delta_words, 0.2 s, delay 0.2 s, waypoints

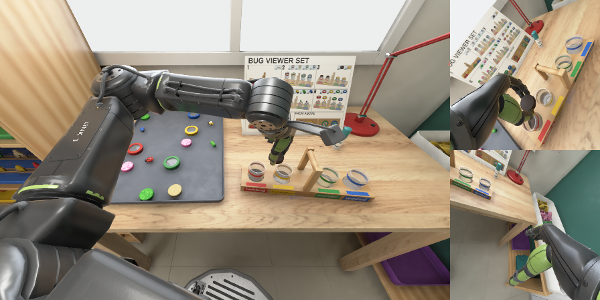R 497 273 -76, 0 100 0, 47 0 88, 96, tips 15 -12 123, 21 106 124, 4 106 125, -13 107 122, -28 104 102. L 143 328 310, 0 100 0, -59 0 -81, 33, tips 15 -22 125, 23 -70 126, 6 -70 125, -10 -42 56, -22 -42 51. Base. Head 20 45. Camera 1191, 0 71 71, 100 0 0

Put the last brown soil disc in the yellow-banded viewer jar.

R left 1 ccw 1t500500500i500500500r500500500 L right 30 down 16 near 4 cw 1 close 14t499489498i499506499m500505498r500500500l500500500 B500500501
